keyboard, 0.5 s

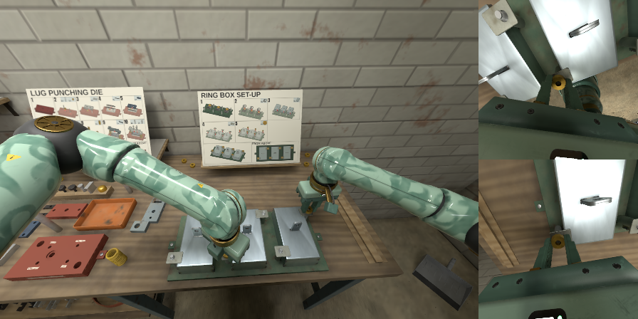R 236 486 310, 0 100 0, -99 0 -11, 24. L -34 490 173, -1 100 1, 82 1 -57, 24. Base. Camera 572, 0 65 76, 100 0 0

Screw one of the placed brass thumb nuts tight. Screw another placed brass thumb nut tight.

R> a1 e59 x24 L> f1 s1 k1 e59 x24
